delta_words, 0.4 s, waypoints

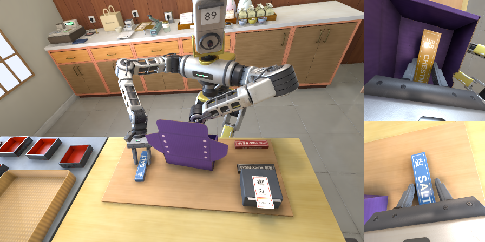R -272 670 480, -4 82 -57, -100 0 6, 52. L -41 649 526, -20 98 6, 28 0 96, 37. Base. Camera 700, -9 67 73, 99 13 0

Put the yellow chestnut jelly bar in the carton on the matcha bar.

R down 2 near 1 tipaway 0 close 3 L down 2 tipaway 0 open 16
